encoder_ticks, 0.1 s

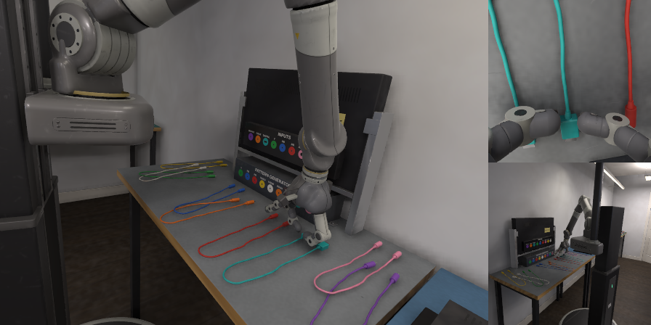R joints 41 53 22 111 -31 20 -102, 542 -147 20, 11 13 -99, -8 99 12, 16, tips 0 -21 157, 30 122 160, 0 18 159, -30 122 160. Torso joints 851. Base. Camera 93 -637 391, 43 85 -28, 90 -42 11
2511,2654,2295,3310,1692,2276,891,16,0,-21,157,30,122,160,0,18,159,-30,122,160,851,0,0,2048

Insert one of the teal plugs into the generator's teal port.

2497,2670,2280,3303,1691,2260,906,17,0,-22,157,30,126,156,0,19,160,-30,126,156,851,0,0,2048
